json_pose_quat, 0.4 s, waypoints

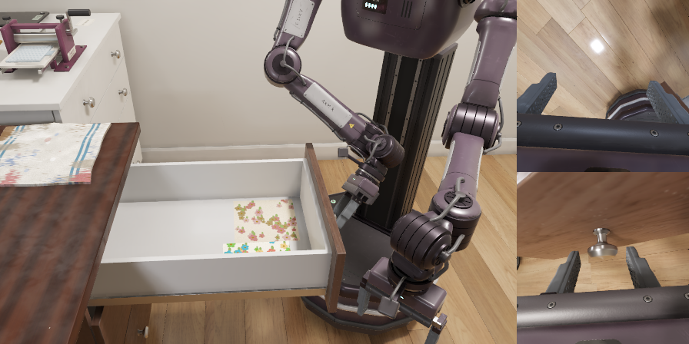R 355 65 608, 71 -15 -69, -61 -62 -50, 55. L 592 328 676, 0 0 -100, 0 -100 0, 110. Camera 1093 452 1331, -61 -53 -58, -66 75 1
{"right": {"position": [0.355, 0.065, 0.608], "rotation": [0.109, -0.815, 0.425, -0.379], "gripper": 0.055}, "left": {"position": [0.592, 0.328, 0.676], "rotation": [0.000, -1.000, 0.000, 0.001], "gripper": 0.110}}

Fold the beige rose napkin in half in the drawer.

{"right": {"position": [0.341, 0.071, 0.626], "rotation": [0.107, -0.812, 0.435, -0.373]}, "left": {"position": [0.592, 0.327, 0.676]}}
